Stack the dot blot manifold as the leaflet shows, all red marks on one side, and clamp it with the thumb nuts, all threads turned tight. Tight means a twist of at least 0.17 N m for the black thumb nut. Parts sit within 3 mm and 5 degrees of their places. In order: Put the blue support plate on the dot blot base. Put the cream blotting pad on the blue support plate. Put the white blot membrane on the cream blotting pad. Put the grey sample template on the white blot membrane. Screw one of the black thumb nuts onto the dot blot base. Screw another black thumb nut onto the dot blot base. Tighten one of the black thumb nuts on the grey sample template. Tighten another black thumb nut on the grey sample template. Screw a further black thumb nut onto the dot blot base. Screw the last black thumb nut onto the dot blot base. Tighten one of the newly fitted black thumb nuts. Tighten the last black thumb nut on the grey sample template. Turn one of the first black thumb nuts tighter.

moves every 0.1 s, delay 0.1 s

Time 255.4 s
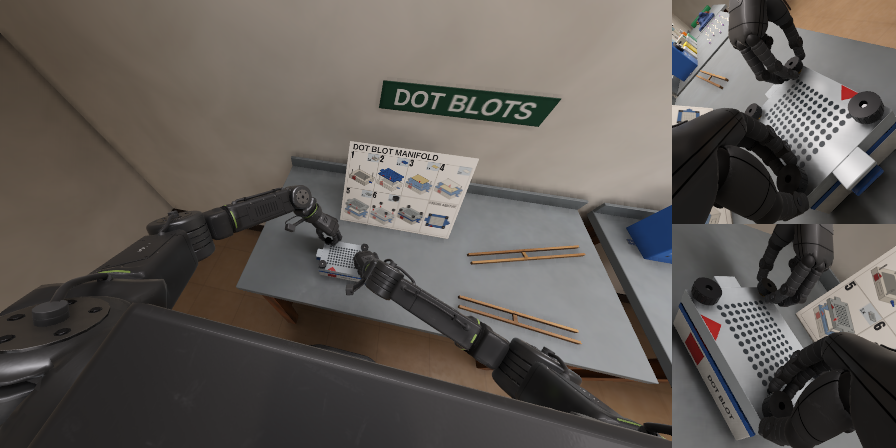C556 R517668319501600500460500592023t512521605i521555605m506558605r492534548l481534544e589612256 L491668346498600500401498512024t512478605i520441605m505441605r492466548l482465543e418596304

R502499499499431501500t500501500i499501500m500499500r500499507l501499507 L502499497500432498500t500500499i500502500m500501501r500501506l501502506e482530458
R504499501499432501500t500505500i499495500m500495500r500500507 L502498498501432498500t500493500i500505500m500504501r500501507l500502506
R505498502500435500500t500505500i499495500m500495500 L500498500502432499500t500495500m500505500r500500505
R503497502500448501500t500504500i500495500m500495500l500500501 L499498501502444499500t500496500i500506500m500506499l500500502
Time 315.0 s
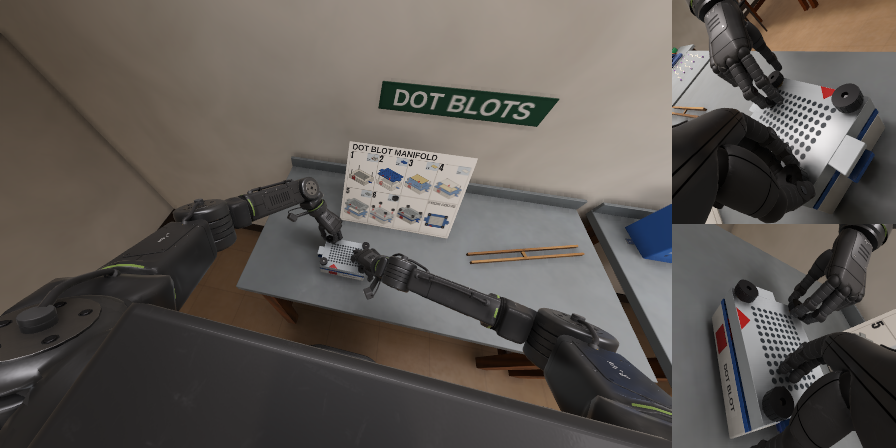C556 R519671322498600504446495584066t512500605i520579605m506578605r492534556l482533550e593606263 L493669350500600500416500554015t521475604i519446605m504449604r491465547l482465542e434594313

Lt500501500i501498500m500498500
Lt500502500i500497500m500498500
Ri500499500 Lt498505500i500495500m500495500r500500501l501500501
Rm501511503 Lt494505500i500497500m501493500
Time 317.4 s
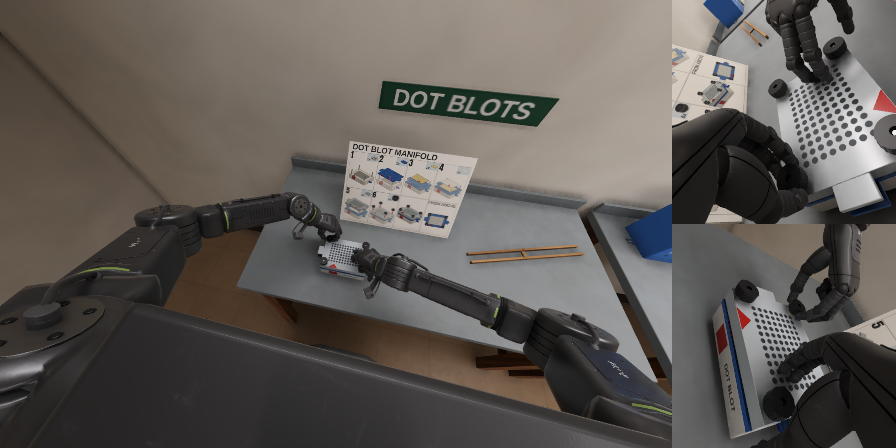C556 R519670322498600504446495584066t512500605i520578605m505578605r492534556l482533550e593606263 L493669350499600500400499504015t515475604i520446605m504448605r491466552l483467547e422594309

L500500500499539500500
L500500499500534500500t496474488i498516494m501510495r500500498l500500498
L499500498500527500500
L499500498500517500500t491474489m501507497r500499498l500499498
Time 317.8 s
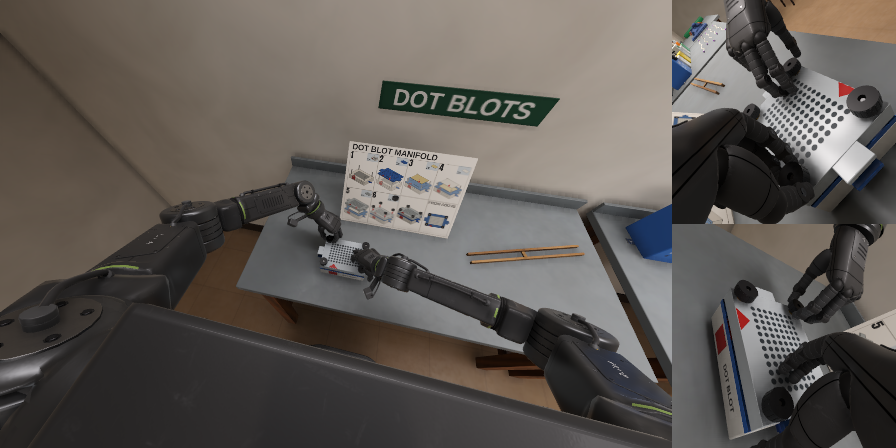C556 R519670322498600505446495584066t512500605i520578605m506577605r492534556l482533550e593606262 L493669350500600500410500544014t521474603i520446605m504451604r492466550l482467545e432594312

hold
Lt489474488m500509496r500499498
hold
Lt487474488r500499499l500499499
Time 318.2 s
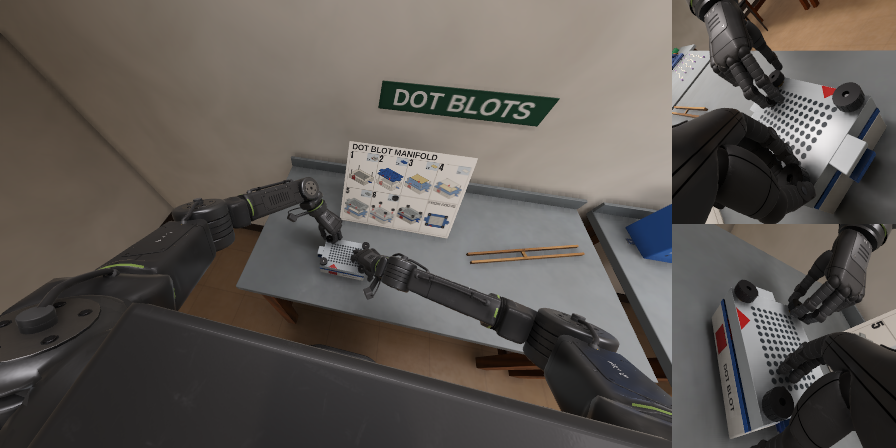C556 R519670322498600505446495584066t512500605i520578605m505578605r492534556l482533550e593606263 L493669350500600500416500553014t521475604i520447605m505450604r492465548l482466543e434594313

Lt492479492i498511496m500506497
Rm501512502 Lt496493498i499504499m500502499l500500501
L498499500500499501500t500501500i500499500m500499500r500501501l500501501
Lt500501500i501499500
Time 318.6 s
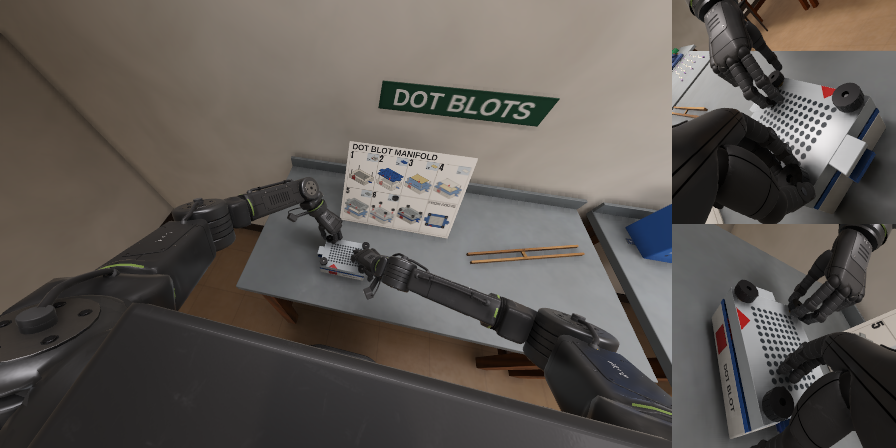C556 R519670322498600504446495584066t512500605i520578605m505578605r492534556l482533550e593606263 L493669350500600500415500553016t521476604i520446605m504449605r492465548l482466543e434594313

Lt500501500i501498500m500498500
Lt500502500i500498500m500498500
Lt499505500i500495500m500493500r500500501l501500501
Lt495505500m501492500r500500502l501501502
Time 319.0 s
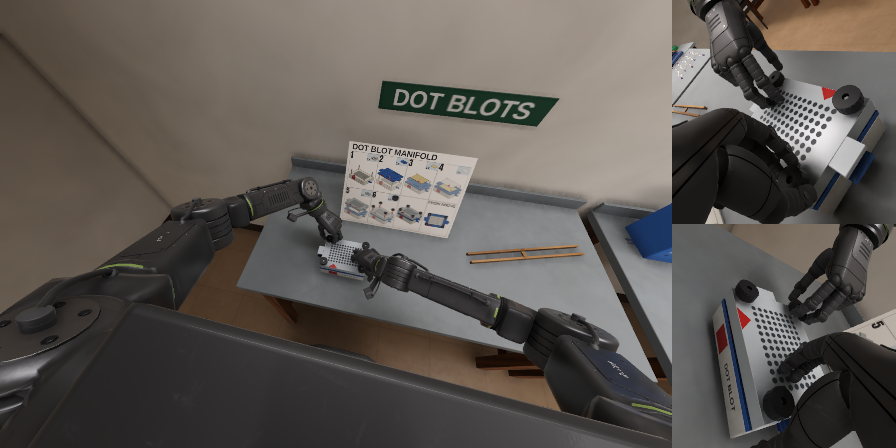C556 R519670322498600504446495584066t512500605i520579605m505578604r492534556l482533550e593606263 L493669350499600500415499553022t521478604i520443605m504445605r492465549l482466544e433594313

Lt494503500i500497500r500499504l501501504
Lt494501500m501498500r500500503
Lt496503500i500497500m500497500r500500503
Lt497506500i500494500m500495500l500500501
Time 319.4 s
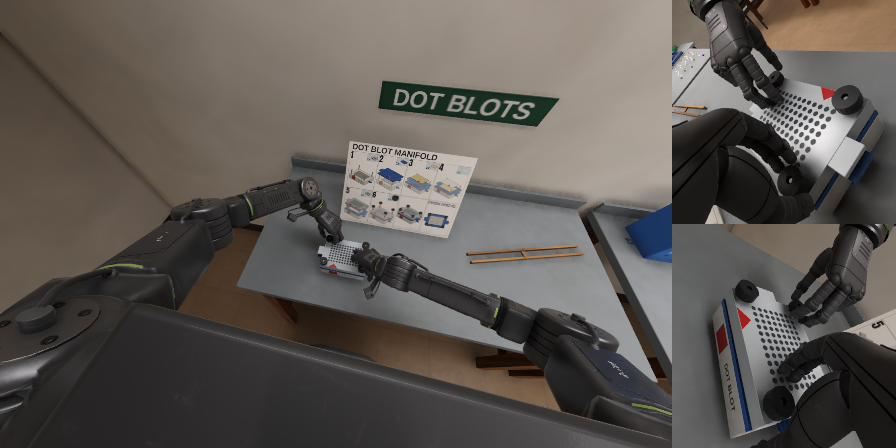C556 R519670322498600504446495584066t512500605i520579605m505578604r492534556l482533550e593606263 L493669350499600500415499553030t514482604i520440605m505439605r492465552l482467548e433594313

L499501501500496500500r500500502l500500502
L499501501500479500500e480499495
Rm502510503 L499501501500459500500
L498501501500444500500r500501501l500500501
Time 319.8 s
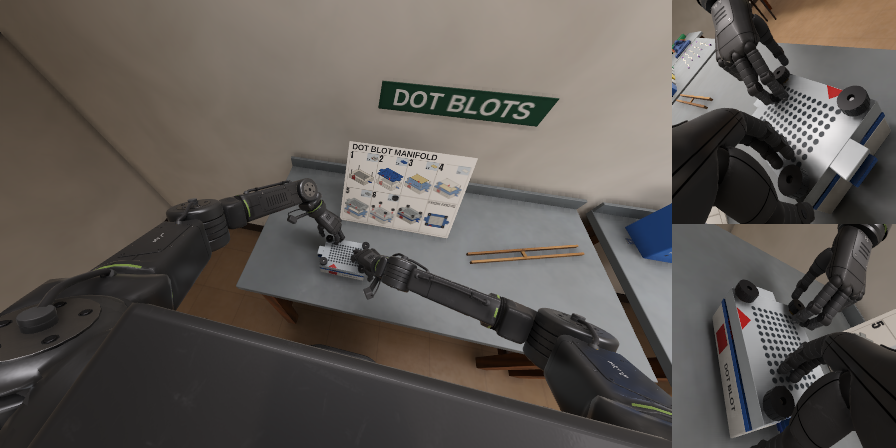C556 R519671322498600504446495584066t512500605i520579605m505578604r492534556l482533550e593606263 L492669350498600500406498535040t513487604i520434605m505434605r492465554l482467549e428594312

L498501501500442499500
L499500500500458498500e473493492
L501499500500478497500
hold
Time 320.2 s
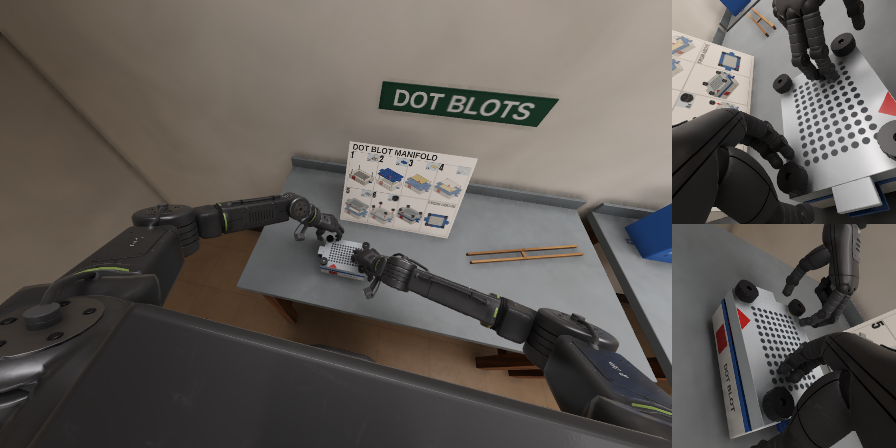C556 R519671322498600505446495584066t512500605i520578605m505578605r492534556l482533550e593606263 L493669350499600500402499482040t513487604i520434605m505434605r492466555l482467550e418592308

hold
Rm501511503
Lt500497500i500503500m500502500
L500502501t500495500i500505500m500505500
hold
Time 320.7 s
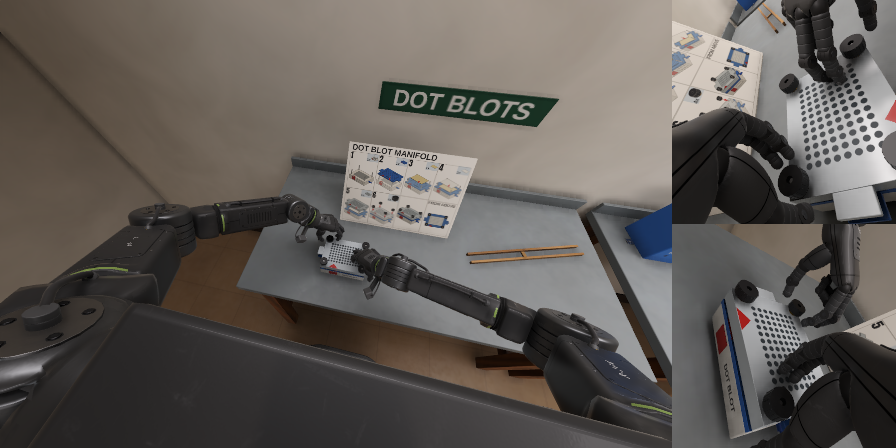C556 R519671322498600505446495584066t512500605i520578605m505578605r492534556l482533550e593606263 L493669350500600500402500481036t513485604i520437605m505436605r492466555l482467550e417592308

L500502501500499500500t500496500i500505500m500505500
Lt500497500i500505500m500505500
Li500505500
Lt500497500i500505500m500505500
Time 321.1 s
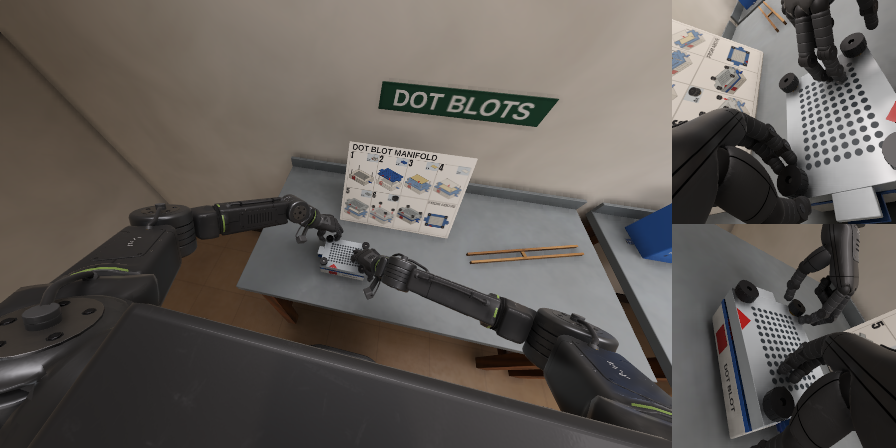C556 R519671322498600505446495584066t512500605i520578605m505578605r492534556l482533550e593606263 L493669350500600500402500480026t513481604i520443605m505442605r492466555l482467550e417592308

Lt500497500i500505500m500505500
Li500505500
Rm502511502 Lt500497500i499501500m500505500
Lt500497501m500499500
Lt500496499i499505499m500502499
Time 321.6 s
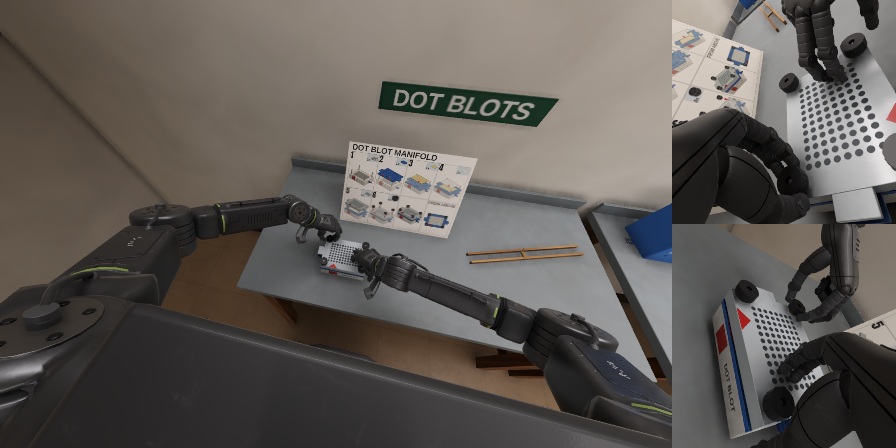C556 R519671322498600505446495584066t512500605i520578605m505578605r492534556l482533550e593606263 L493669350500600500402500480020t513478605i520445606m505446606r492466555l482467550e417592308

Lt501486496i499510497m500507497r500500498l500500498
Lt502480493i498513496m500511495l501500498
Lr500500497
Lt502480494i498513496m499510496l501499498
Lr500500498
Rm502510503 Lt502481494r500500498l500500498
Lr500500498l500500498
hold
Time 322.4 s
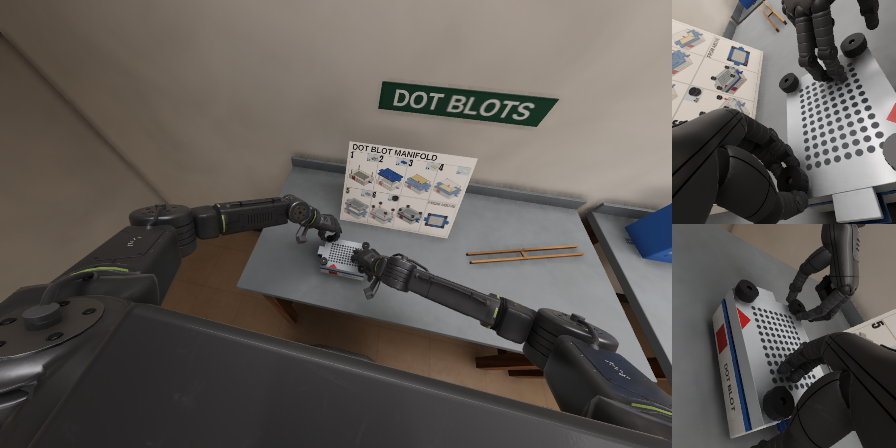C556 R519671322498600505446495584066t512500605i520578605m505578605r492534556l482533550e593606263 L493669350500600500402500480016t513477604i520447606m505448605r492466550l482467546e417592308

Lr500500498l500500498
hold
L499501501500502500500
L499501501500509500500r499499499l500499499
L499501501500518500500
L499501501499528500500t502480493
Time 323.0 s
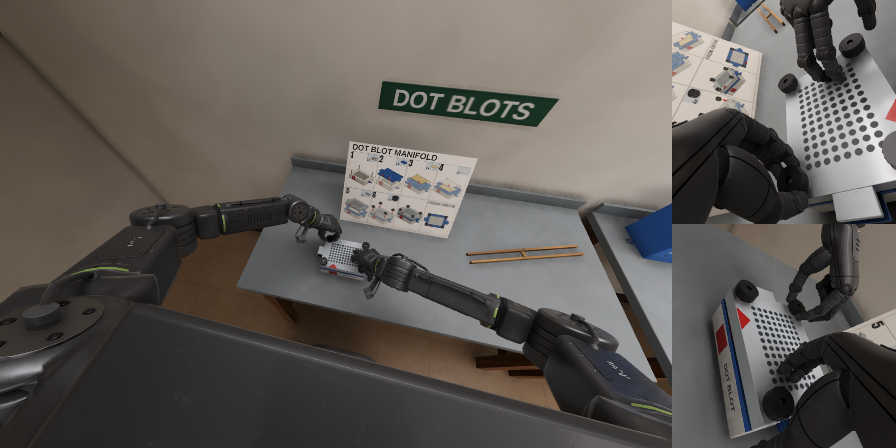C556 R519671322498600505446495584066t512500605i520578605m505578605r492534556l482533550e593606263 L493669350500600500401500485016t513477604i520447606m505448605r492466548l482466544e418592308

L499501500499535500500t501478492i498514495m500510496r500499499l500499499
Rm501510503 L499501500499539500500t500476490i497516494m500511495
L499501500500539500500t498475490i497517494m500511495r500499499
L499500499500535500500t496474489i497518493m500511495r500499499
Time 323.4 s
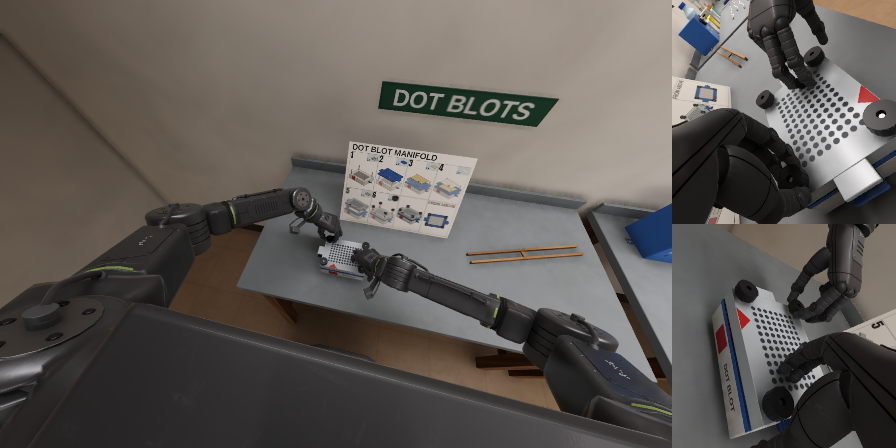C556 R519671322498600505446495584066t512500605i520578605m505578605r492534556l482533550e593606263 L493669350500600500403500525014t518475604i520447606m504450604r492465547l482465543e427594311

L499500499500528500500i497518493
L499500499500518500500t492475489
Lt490475489
Rm501511503
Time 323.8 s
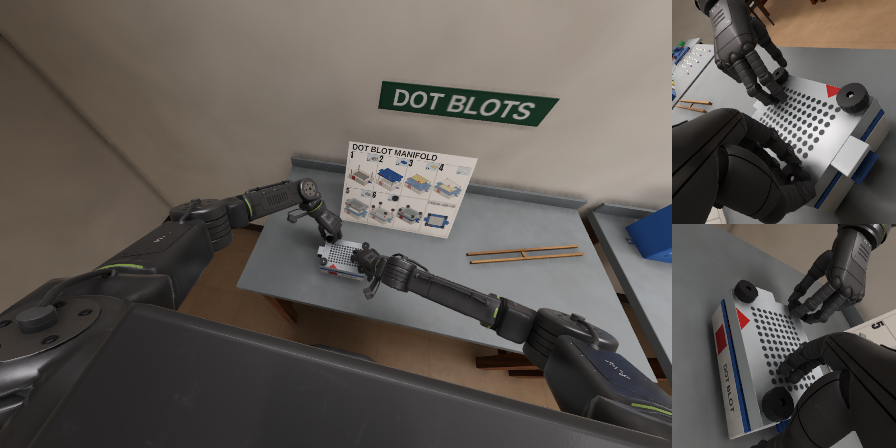C556 R519671322498600505446495584066t512500605i520578605m505577605r492534556l482533550e593606262 L493669350501600500415501552013t522475604i521447606m503452604r492464547l482465543e433594313

Lt488475489
Rm501511503
R500513498 Lt492480492i498513495m501507496
R500510498 Lt496493498i499504499m501502499
R500505498t500503500i500497500m501502502 Lt500501500i500499500m500499500
R500500498t500508500i500491500m500492501 Lt500501500i500499500
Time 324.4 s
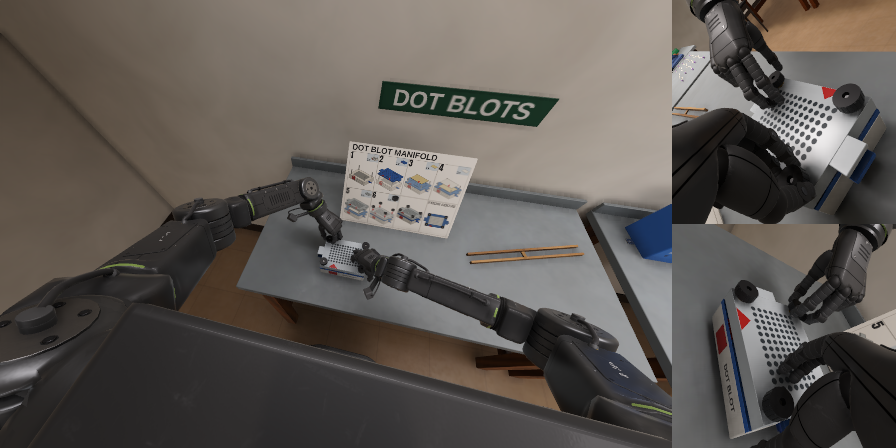C556 R519670322498600504446496584066t512500605i520578605m505578605r492534556l482533550e593605263 L493669350500600500416501554014t522475604i520447606m504450604r492464547l482465543e434594313

R500496498t500512500i500488500m500489500 Lt499502500i500498500m499498500
R500496498t500512500i500488500m500489500 L499500500t499502500i500498500m500498500
Rt500511500i500495500m500489499 Lt498506500i500494499m500494500r500501501l500500501
R499498498t500503500i500495500 L499500498t495511501i500489499m501486500r500502503
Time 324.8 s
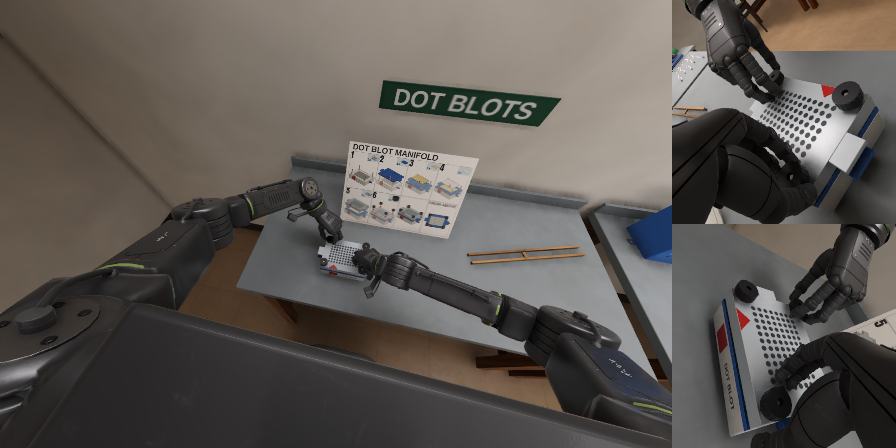C556 R519669320500600501446499584043t512512605i520565605m505568606r492534556l482533550e594604262 L493669349500600500416500554020t522477604i520443606m503447605r492464547l482465543e433593312

Rt500502500m500495500 L499501498t493515501i499484499m501481500r500501505l500502504
Ri500498500m500499500 Lt494517500i500484499m502481500r500501504l500501503
Rt501506499i500497499m500497499r500500499l500500499 L500502498t496514500i500488500m501486500l501501505
Rt500501500i500499500m500499500r499500500l501500500 L500501498t497508500m501492500r500500502l501501503
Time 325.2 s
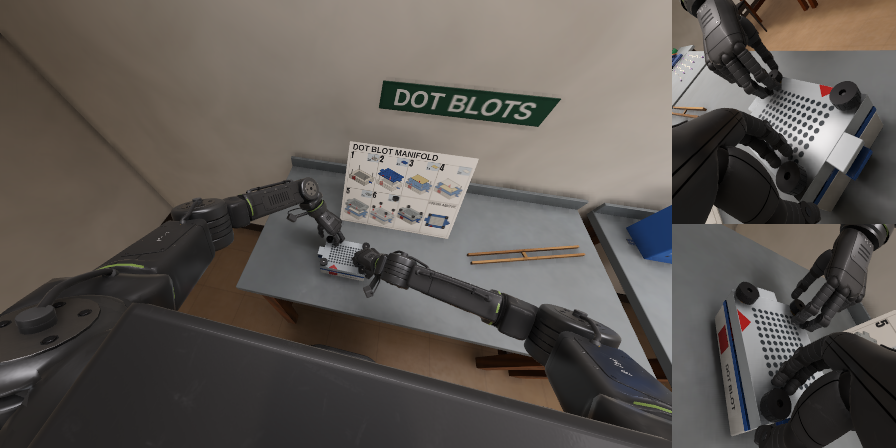C556 R519669320500600500446500584035t512515605i520562605m505563605r492534556l482533550e594604263 L493670349500600500416500554055t515494605i520426605m504427605r492466551l481466546e434594312

Rt500504500i500497500m500497500r500500499 Lt498504500r500500502
Rt500499500i500501500m500500501r500500501l500500501 Ll500500501
Ri500501500 Lr500500502l500500501
Rm500501500 Lm501499501l500500501
Lr500500502
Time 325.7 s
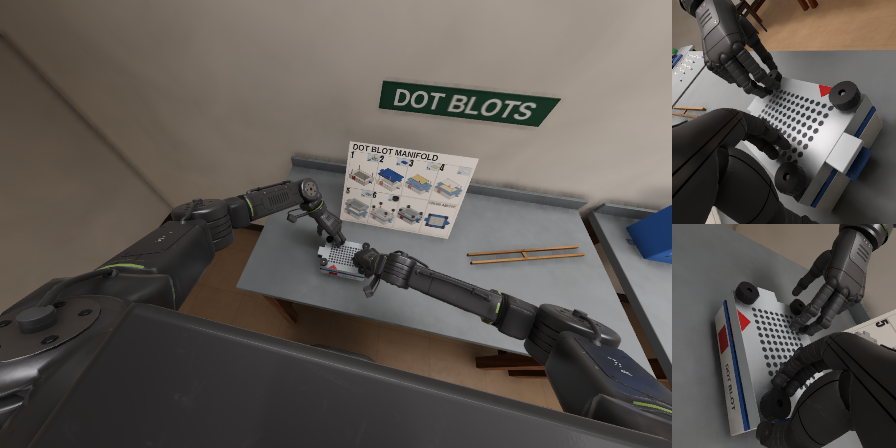C556 R519669320500600500446500584032t513517604i520562605m505562605r492534556l482533550e594604263 L493670348500600500416500554066t513500604i520421605m505422605r492466555l482467550e433594312

L500500499m501498501
L500502499500501501500
L500504498
L500507498m500498500
L500510498
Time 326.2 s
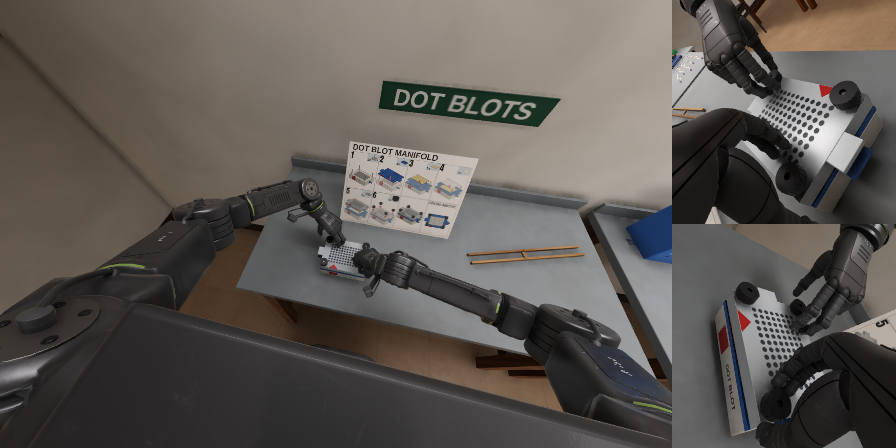C556 R519669321500600500446500584032t513517604i520562605m505562605r492534556l482533550e594604263 L493670349500600500416501554066t513500604i520421605m506422605r492466556l482467550e434594312

L499511498
L499512498
Lm500497502
Lm500497502
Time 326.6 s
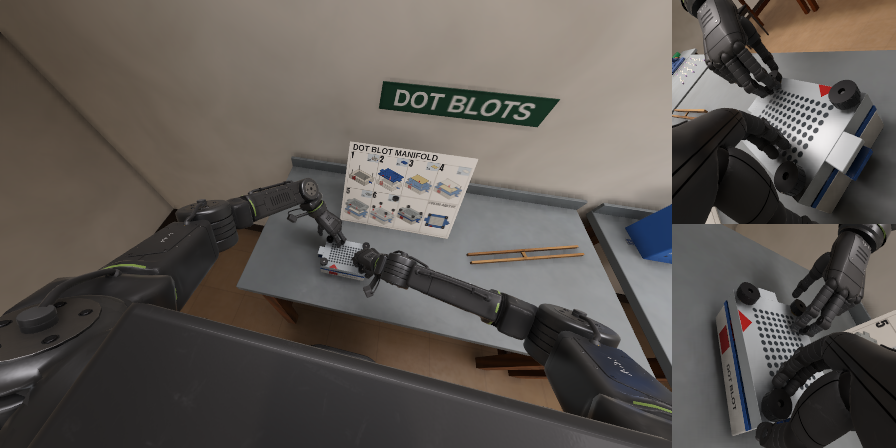C556 R519669321500600500446500584032t513517604i520562605m505562605r492534556l482533550e594604264 L493671349502600499416502554066t513500604i520421605m505422604r492466556l482467550e436595312

Lm500496502
hold
hold
R501500501500495500500t500502500m500499500r500500499 L500512498i499500500m500496503
R501500501500490500500t500508499i500497500m500496499r500500498l500500499 L500514498
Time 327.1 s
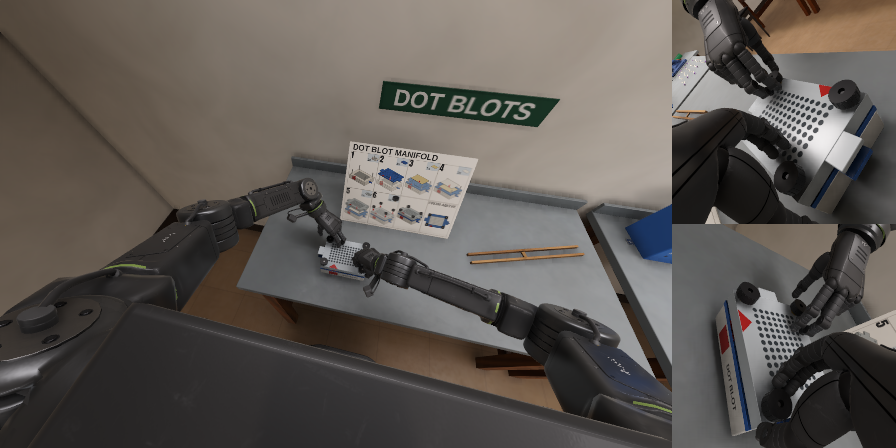C556 R519669321500600500445500583032t513517604i520562605m505562605r492534556l482533550e594604264 L493671350503600498416503554066t513500604i520421605m505422604r492466556l482467550e436595312

Rt500504500i500496500m500495500r500500499 Lm500495503
Rt500503500i500496500m500495500
Rt500502500i500496500m500496500r500500501l501500500
Rt500502500i500496500m500495500 Lm500494503
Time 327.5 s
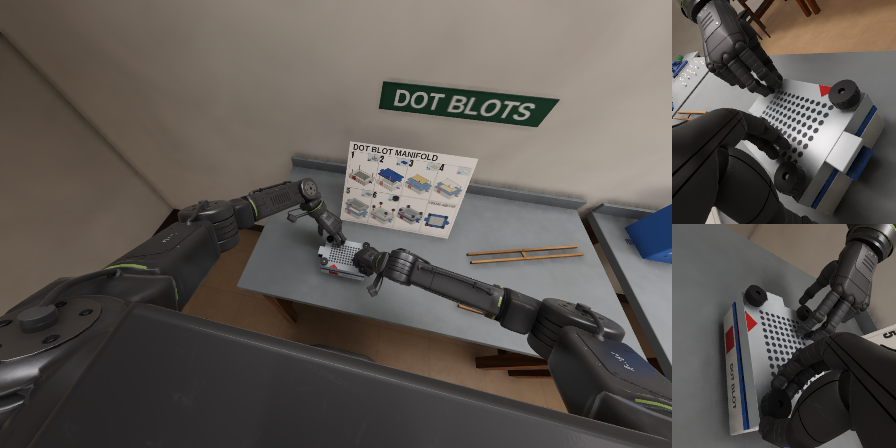C556 R520669322500600500438500579021t513522604i520556605m505556605r492534555l482533550e595602266 L493671350504600498416504555066t513500604i520422605m505423604r492466556l482467550e437595313

Rt500503500i500496500m500498500 Li499500501
Rt500498500m500501500 Lm500493504
Rt501509498i499496499m500495498r500500499
Rt502520494i499491497m499490496r500500497l500500498 Li499500500
Lm499492503
Rt502519494i499489497m500490496
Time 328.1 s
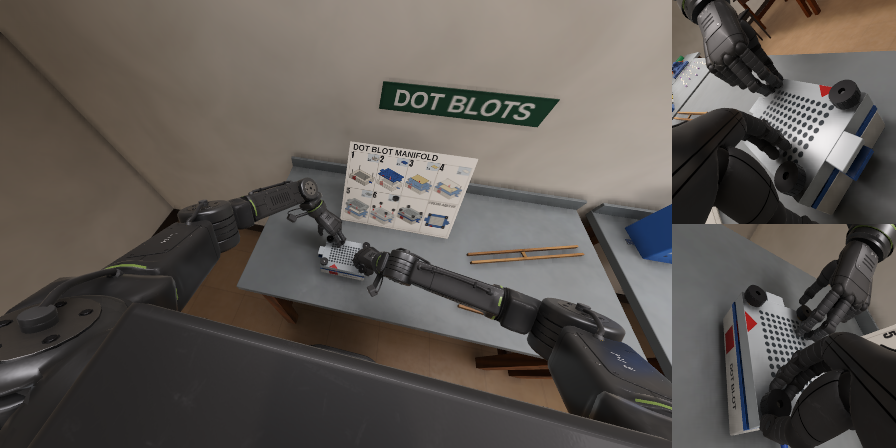C556 R520669322500600500438500579017t513525604i520555605m505554605r492534554l482533549e595602266 L493671350504600498416504555065t513500604i520422606m506423605r492466556l482467550e436595313

Rm500490496r500500498l501500498
Rr500500498 Lm499491503
Rr500500498l501500498
Lm499490503
Rr500500498l500500498 Li500500499
hold
R501500501500507500500 Lm498490503
R501500501500516500500r500501498l500501499
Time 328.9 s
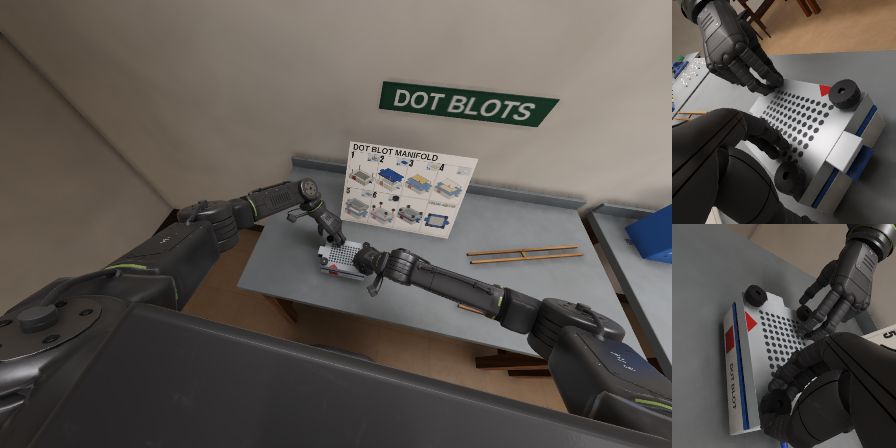C556 R520669322500600500439500579017t513525604i521554605m505554605r492533549l483533545e595603266 L493671350504600499416504555066t513500604i519422605m506422605r492466556l482467550e436595313

R501501500500526500500 Li500500501
R501501500500533500500e483524483
R500500500500537500500t504520492i497489496m500490496r499501499l500501499
R501500501500537500500t507523491i497488496m500488495
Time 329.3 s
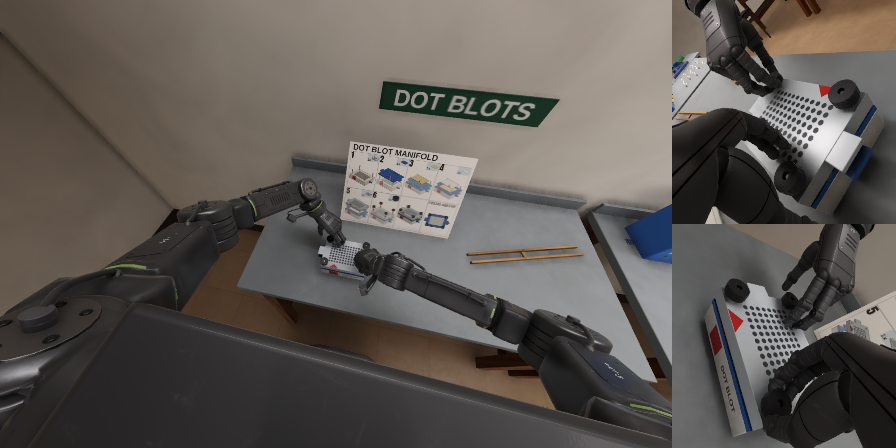C556 R520669322500600500465500594016t509525604i521553605m505555605r492534548l482534544e590610261 L493670350504600499416504555066t513500604i519421606m505422605r492466556l482467550e436595313

R501500501500533500500t510525489i497488495m499486494
R502500501501526500500t512527489i497488495m499484493r500501499 Li501501500m498490503
R503500501501516500500
Rt511526489i498490496l500501500 Li501501499
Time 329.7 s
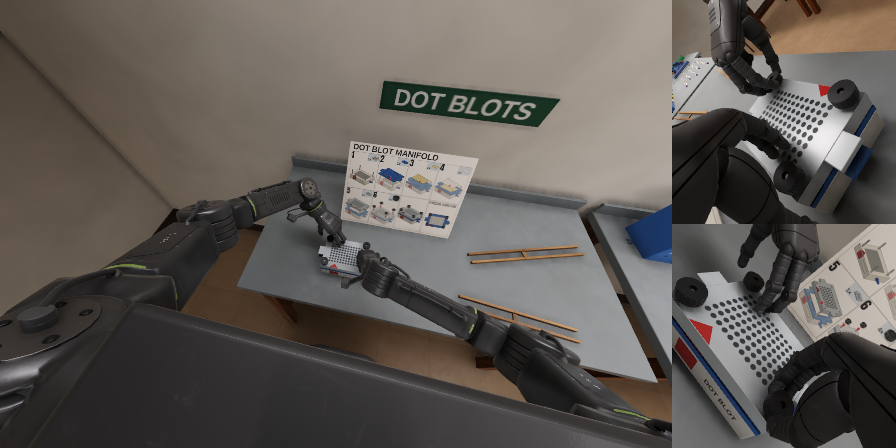C556 R519669322500600500500500600015t508526603i520551604m507556605r491535547l482535543e583616257 L494670350504600499416504555067t513500604i520421606m505422605r492466556l482467550e437595313

hold
Rt513527488m497482492r500501500 Lm499491503
hold
Rt510520492i498492497m498486494 Li500500501
Rt503507498i499497499m500495498
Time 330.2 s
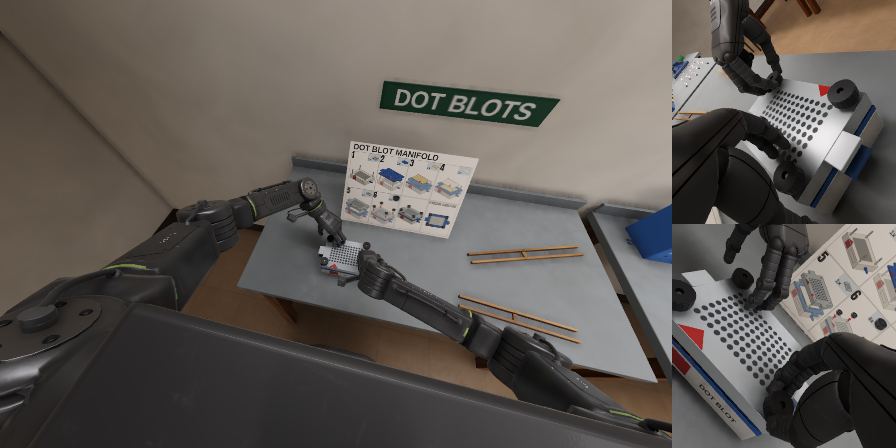C556 R519669321499600500504500600015t508526603i521551604m507556606r492536547l482536543e583616257 L494670350504600499416504555066t513500604i520421605m505422605r492466556l482467550e437595313

R504500501499499499500t499499500i500501500m501500500r500499500
Rt500499500i500502500m500501500
R503500501500498500500t500498500i500502500m500502500 Li499500500
R502500501500499500500t500498500i500502500m500502500
Rt501495500i499505500m500504500r500500501l500499501
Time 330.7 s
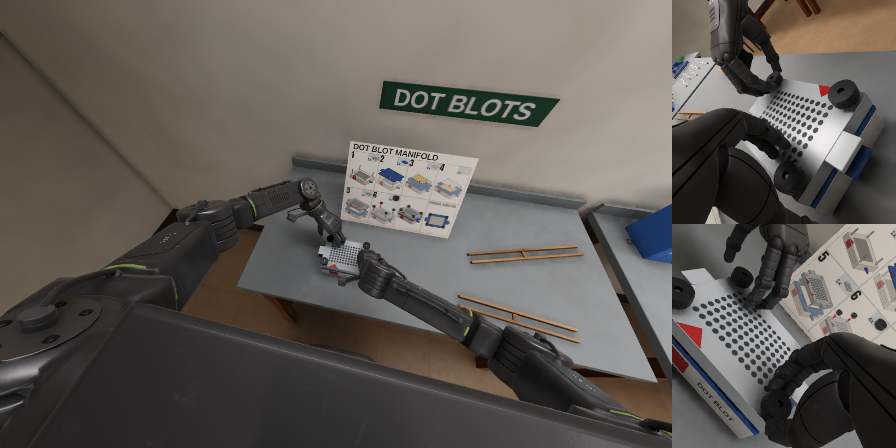C556 R520669322500600500503500600021t508523604i522554605m508559606r492535547l482536543e583616257 L494670350504600499416504555066t513500604i520422606m505422605r492466556l482467550e436595313

Rt503495500i499506500m499502499r500499503
Rt504497501i499506501m498501500l500499502
Ri499503501r500499505l501498505
hold
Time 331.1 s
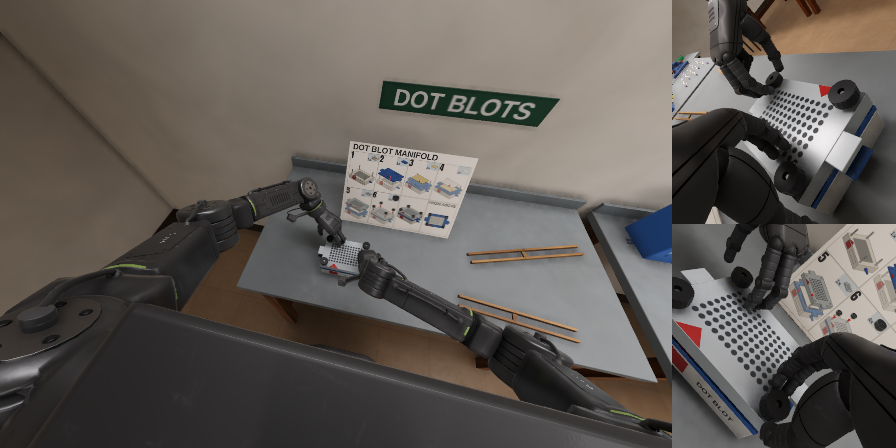C556 R520668322500600500503500600030t511519604i520561606m506561606r492534550l482534545e582616257 L493670350504600499416504555066t513500604i520422606m505422605r492466556l482467550e436595313

Rt501500500r500500504l500500503 Li500500499
R501501501i500499500l500500501
R502501502r500500502l500500502
Rl500500501
Rl500500501 Li500500501
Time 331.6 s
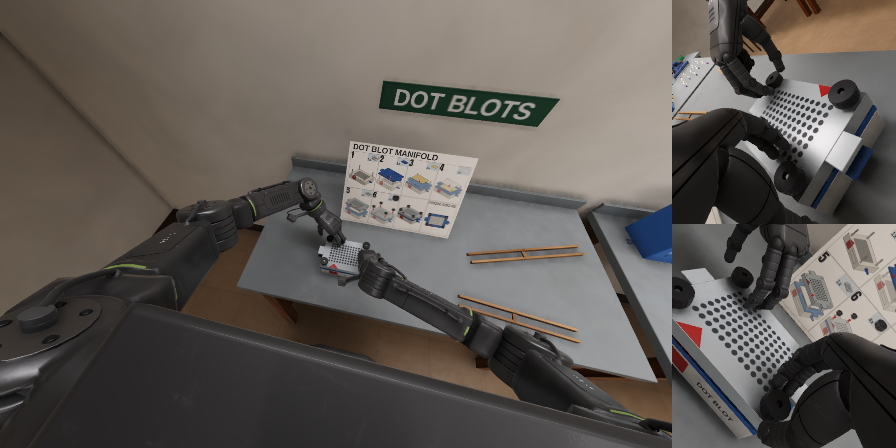C556 R520669322500600500503500600029t512519604i520560606m506561606r492534555l482533549e582615257 L493670350504600499416504555066t513500604i520422605m505422605r492466556l482467550e436595313

R501501501
Lm499490503
hold
R501501500500497500500
R501501500500491501500
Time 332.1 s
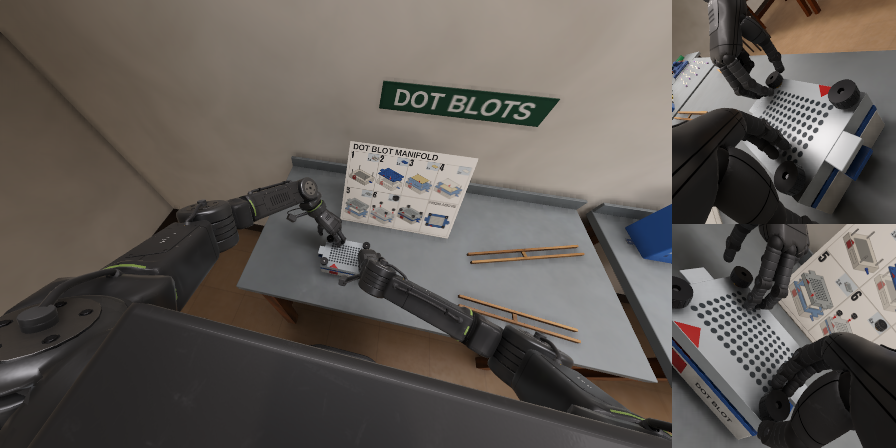C556 R520669322500600500502500600029t512519604i520560606m506561606r492534555l482533550e583615257 L493670350504600499416504555066t513500604i520421606m505422605r492466556l482467550e436595313

R501502501500480501500e517487507
R501502501500467500500 Lm498489503
R502501501500457500500t500504500i500494499m499494499
R502500501499452500500
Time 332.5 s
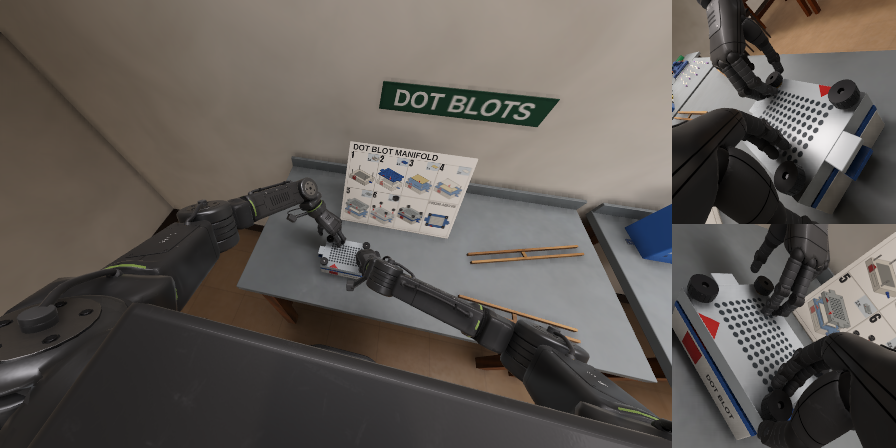C556 R519670322501600500470500595028t512519604i520559606m506560606r492534555l482533550e589610261 L493671350504600499416504555066t513500604i520421606m505422605r492466556l482467550e436595313

R502500501499460501500t500504500i500494500m500494500
R502499501500475501500t500499500i500496500m500495500 Li501500499
Ri500500501m500495500
Rt500501500i500499500m500499500
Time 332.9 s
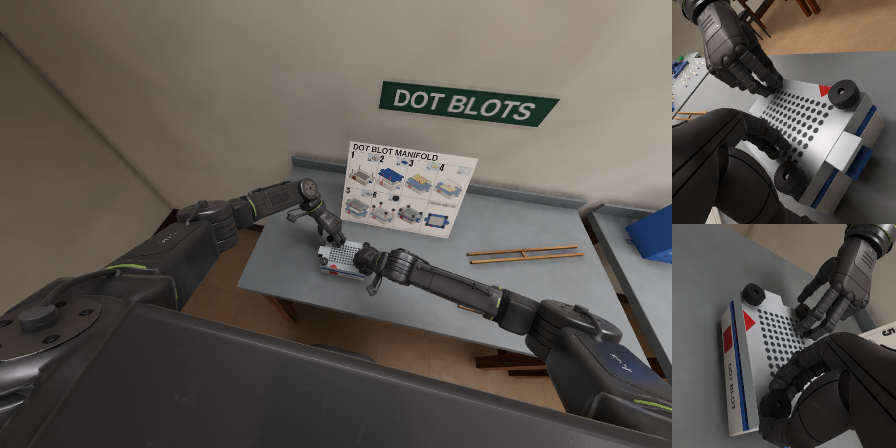C556 R520669322500600501438500579021t512521604i520554606m505553606r492534555l482533550e595603266 L493670350504600499416504555066t513500604i520422605m505422605r492466556l482467550e436595313

Rt501513497i499493498m500495497r500500499l501500499
Rt502521493i498489496m499491495r500500497l501500498 Li499500501
R501501500499505500500t502517495i498490497m499492496
R501501501499512500500t502519494i498489496m500491496l500500498
R501500501500521500500m500491496r500500498l500500498e491515489
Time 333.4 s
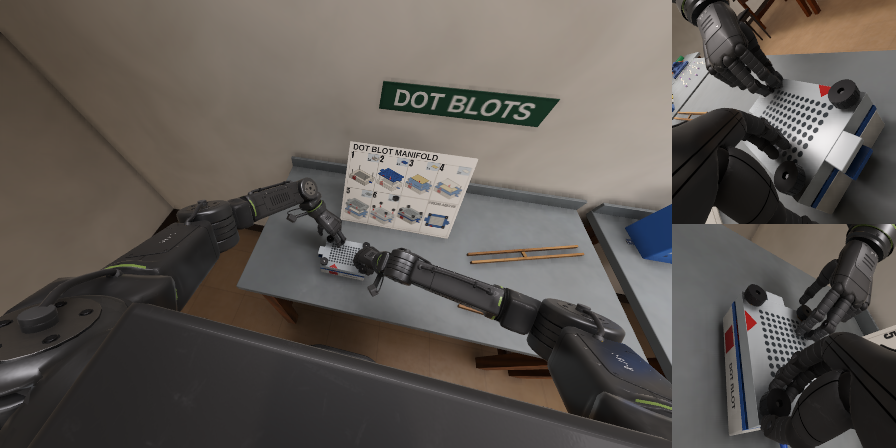C556 R520669322500600500440500580017t512524604i520554605m505553605r492534553l483533548e594604265 L493670350504600499416504555066t513500604i520421606m505422605r492466556l482467550e436595313

R501500501500530500500t503521493i498488496m500490496r500500498
R501500501500535500500t505521493m499489496r500500498l500500498
R501500501500538500500t507524491i498487496m499488495r500500498
R502500501501535500500t509527489i498487495m499486493r500500498l500501498
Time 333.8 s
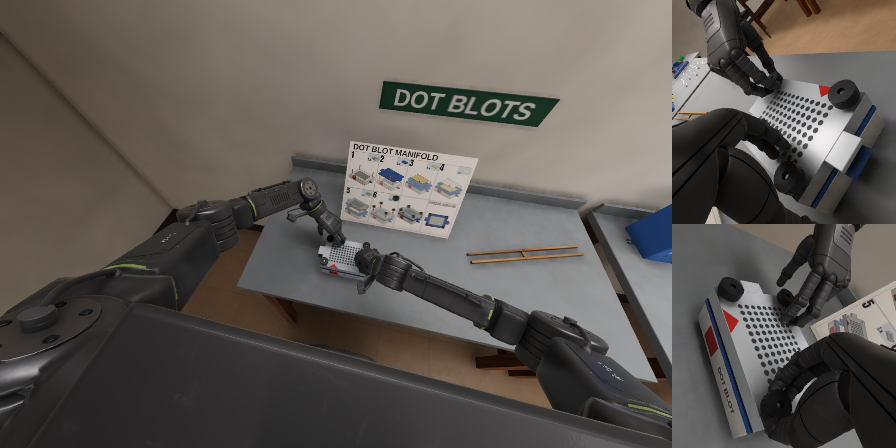C556 R520669322500600499470501595016t507524604i520552605m505553605r492534551l482533546e589611260 L493670350504600499416504555066t513500604i520421606m505422605r492466556l482467550e436595313

R502500501501530500500t512528489m500485493r500500498 Li501500499
R502500500501521500500t514527489r500501498l500501498
R502500500t516527489 Lm499489502
Rt518527489m497483492l500501499
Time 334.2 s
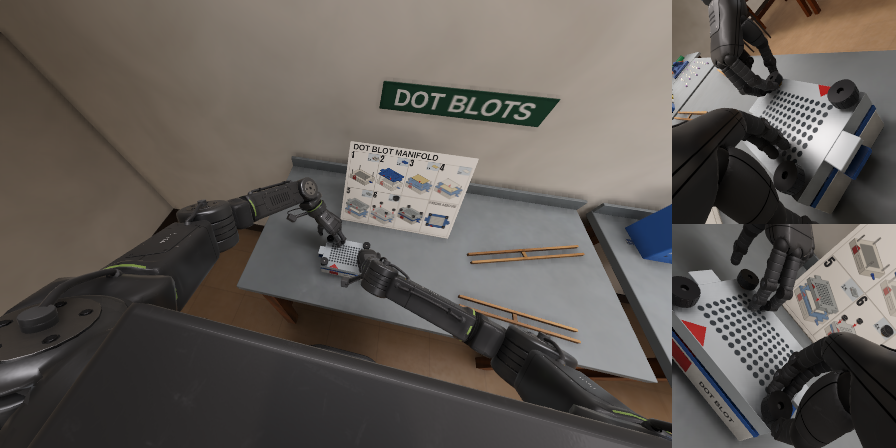C556 R520669322499600500502500600013t503526603i521550604m507554605r492534548l482534544e583616256 L494670350504600499416504555066t513500604i520422605m505422605r492466556l482467550e436595313

Li499500501
Rt520527488i496489495r499501499
R502500500499501500500t520527488i496487495m501486493
hold
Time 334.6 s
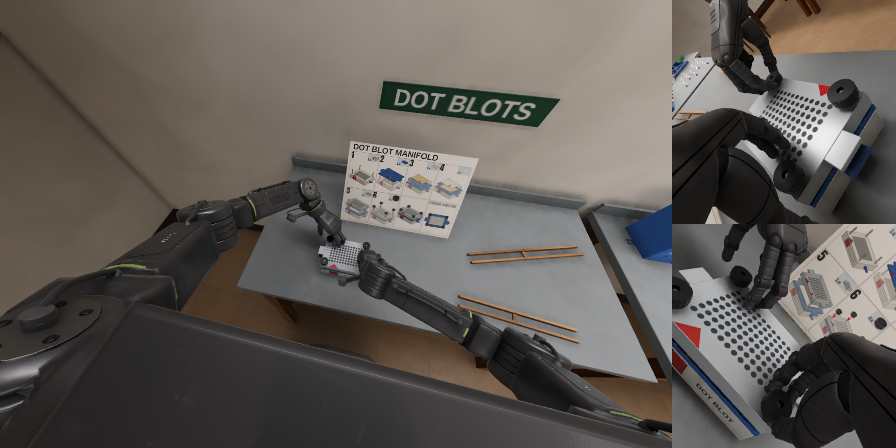C556 R520669322500600501504499600012t504526603i521551605m503551605r492535547l482535543e582616256 L493670350504600499416504555066t513500604i520421605m505421604r492466556l482467550e436595313

R501500501
Rt520527488i496484494m499486493r500501500 Lm499490503
R500500500500497500500t511514496i497492497m499493497e503497504
R500500501500491500500t499500500i499500500m499500500r500499500
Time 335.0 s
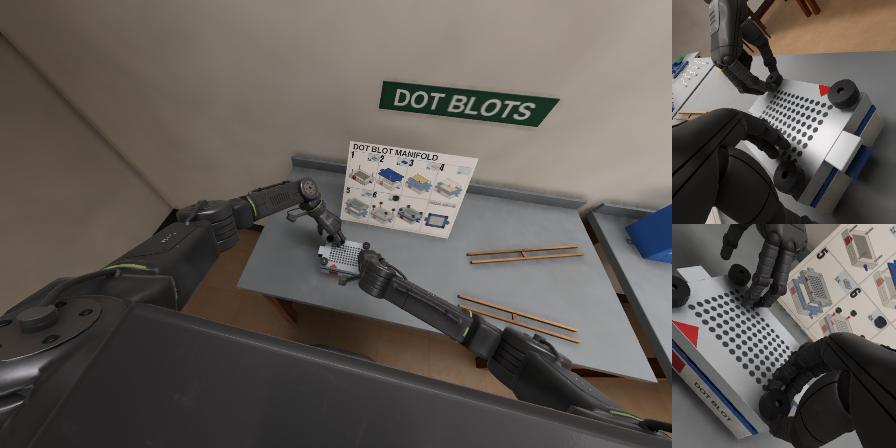C556 R520669322500600500504500600013t505526603i522552605m505551605r491536547l482535543e582616257 L493670350504600498416504555066t513500604i520422606m505422605r492466556l482467550e436595313

R500500501500486500500t500499500i500501500m500501500r500499500
R501500501500483500500t500499500i500502500m500501500 Li500499499
R501500500500477500500t501499500i500502500m501502500
R501500500500468500500t501498500i500503500m501503500
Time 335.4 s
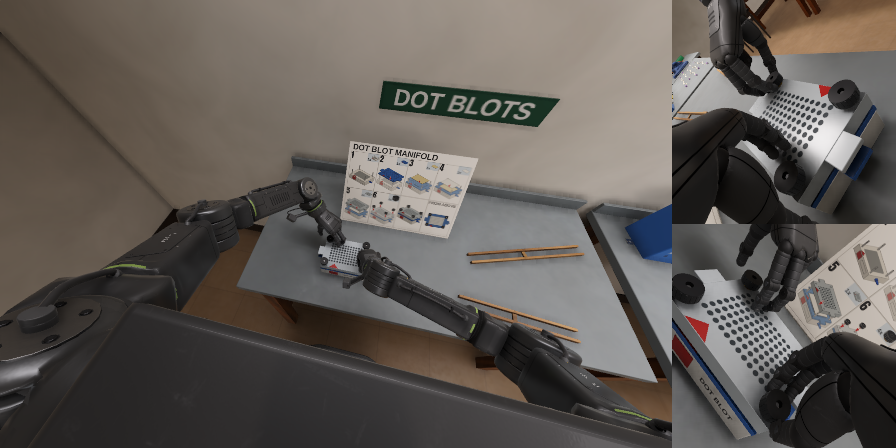C556 R520669322500600500488500599017t504524603i522554605m505553605r491535547l482535543e587613259 L493670350504600499416504555066t513500604i520422605m505422605r492466556l482467550e436595313

R501501500499460500500t504494501i499506500m501507500r500500502l500499502 Lm498489503
R501501501499456500500t506495501m500507500r500499503l501498503e525466527
R501500501499463501500i499504500m500504500r500501504l500498504 Li500500501
R502500502500477501500t504499500r500499505
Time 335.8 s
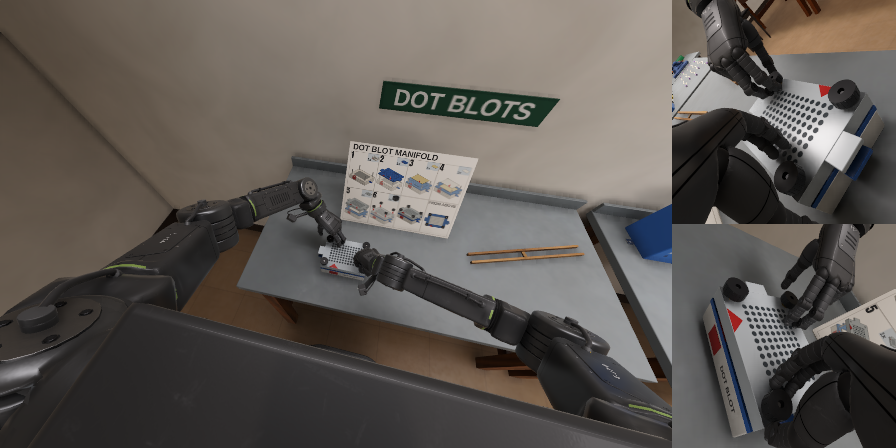C556 R519669322501600500445500583029t509519604i521559605m506561605r492534550l482534545e594603266 L493670350504600499416504555066t513500604i520421605m505422605r492466556l482467550e436595313

R502500501i499500500
Rt502500500l501500501 Li500501500
Rt501505500i499494500m500495500r500500502l501500503
Rt501504500r500500502
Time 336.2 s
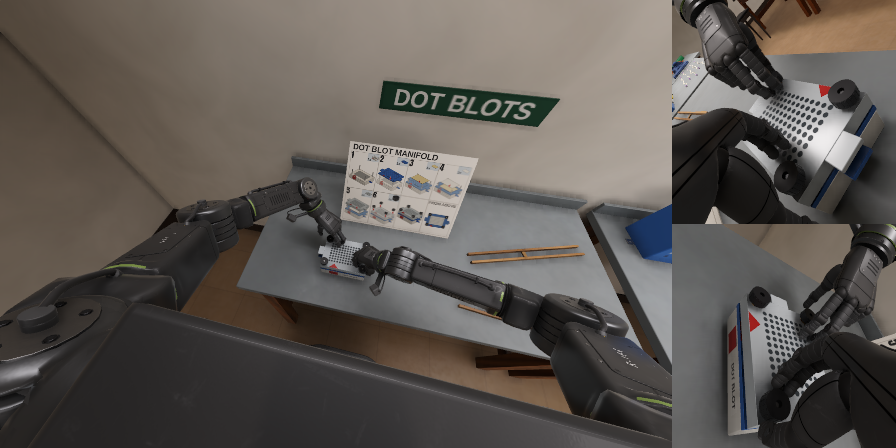C556 R520669322500600500434500575029t512519604i520560605m506561605r492534554l482533548e596601268 L493670350504600499416504555066t513500604i520421606m505422605r492466556l482467550e436595313

Rt500504500i500494500m500495500
Rt500503500i500494500m500494500
Rt500499500i500499500m500495500
Rm500497500
